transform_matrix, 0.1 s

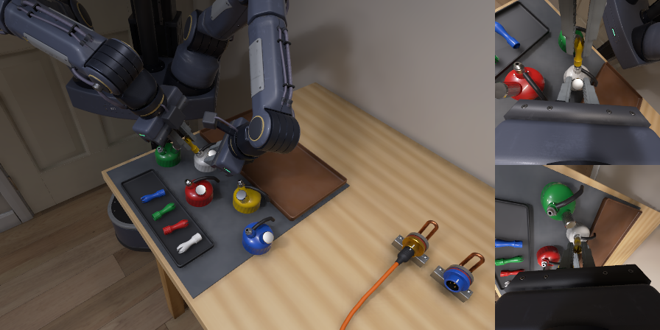R 459 198 85, -22 45 -87, -82 39 41, 14. L 460 254 50, -47 -51 -72, -88 31 36, 21. Camera 986 299 545, -71 5 -70, -1 100 8
right matrix: -0.525 -0.823 -0.218 0.459 -0.802 0.392 0.451 0.198 -0.286 0.412 -0.865 0.085; gripper: 0.014
left matrix: -0.042 -0.881 -0.471 0.460 -0.804 0.309 -0.508 0.254 0.593 0.357 -0.722 0.050; gripper: 0.021

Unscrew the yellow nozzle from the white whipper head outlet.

right matrix: -0.063 -0.974 -0.219 0.459 -0.893 -0.043 0.447 0.198 -0.445 0.224 -0.867 0.085; gripper: 0.000
left matrix: -0.041 -0.882 -0.470 0.460 -0.804 0.308 -0.508 0.254 0.593 0.357 -0.722 0.049; gripper: 0.000
